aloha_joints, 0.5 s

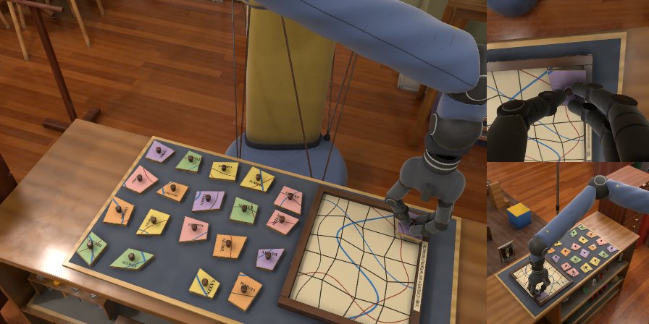R joints 96 2 -111 81 -70 9 109, 782 161 864, 0 1 -100, 48 88 0, 3, tips 0 -14 176, 15 14 178, -15 10 177. Torso joints 708. Base. Camera 1330 -194 1646, -68 1 -74, 1 100 0
[1.679, 0.038, -1.939, 1.421, -1.221, 0.157, 1.896, 0.02, 0.000, -0.014, 0.176, 0.015, 0.014, 0.178, -0.015, 0.010, 0.177, 0.708, 0.000, 0.000, 0.000]

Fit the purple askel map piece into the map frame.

[1.682, 0.042, -1.945, 1.432, -1.213, 0.158, 1.851, 0.00, 0.000, -0.011, 0.175, 0.015, 0.009, 0.176, -0.015, 0.009, 0.177, 0.708, 0.000, 0.000, 0.000]
